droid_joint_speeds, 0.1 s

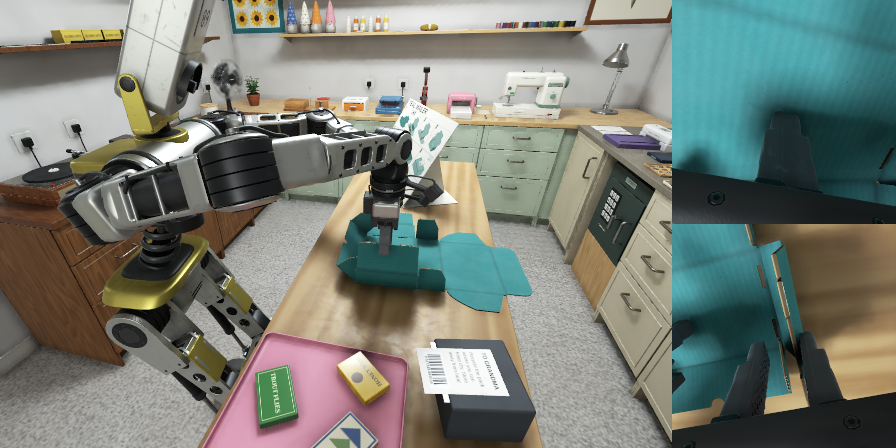R joints 111 18 -111 76 -67 81 -121, 507 -79 125, 0 1 -100, -10 -99 -1, 26. L joints 91 21 -101 72 -77 71 -137, 524 59 15, -1 -21 -98, -10 -97 21, 0. Torso joints 376. Base. Camera 465 -660 514, -9 86 -51, 100 9 -2

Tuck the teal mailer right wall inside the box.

[-0.03, -0.13, 0.10, -0.48, 0.06, 0.16, -0.29, 0.69, -0.01, 0.00, 0.01, -0.03, 0.01, 0.00, -0.04, 1.00, -0.002, 0.000, 0.000, 0.00]
